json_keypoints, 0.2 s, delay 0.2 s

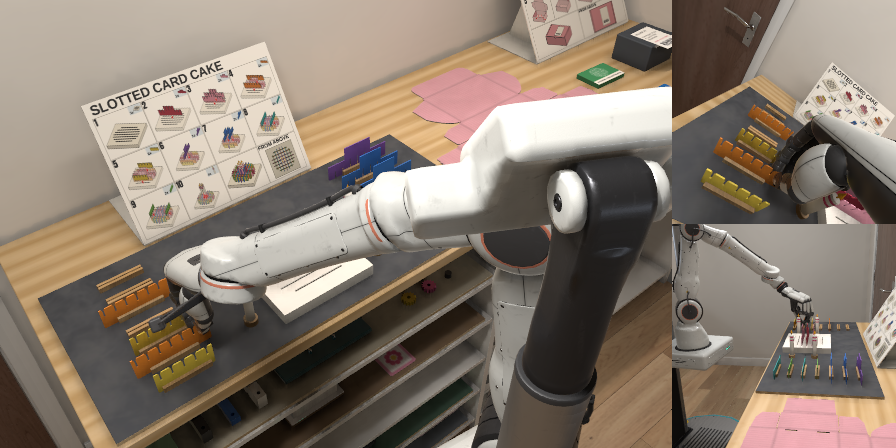R 543 278 63, 10 1 -99, 99 9 11, 0, tips 21 57 176, 33 75 177, 9 76 178, -14 57 91, -30 56 82. Base. Camera -227 401 914, 67 -34 -66, -49 -87 -4
{"arm": {"points": [530.0, 276.9, 182.0, 532.6, 277.2, 61.6, 552.4, 279.0, 63.7], "thumb": [21.2, 57.4, 176.0], "index": [32.9, 75.2, 177.2], "middle": [8.6, 76.0, 177.5], "ring": [-13.8, 57.2, 90.9], "little": [-30.0, 56.0, 82.1]}, "base": [0.0, 0.0, 0.000]}

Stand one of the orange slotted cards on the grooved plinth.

{"arm": {"points": [531.3, 266.0, 250.5, 534.2, 266.2, 130.1, 554.0, 268.0, 132.3], "thumb": [24.3, 86.2, 164.2], "index": [29.9, 62.2, 172.2], "middle": [7.6, 62.0, 170.5], "ring": [-13.7, 58.1, 84.8], "little": [-29.0, 57.0, 78.1]}, "base": [0.1, 0.3, 0.000]}
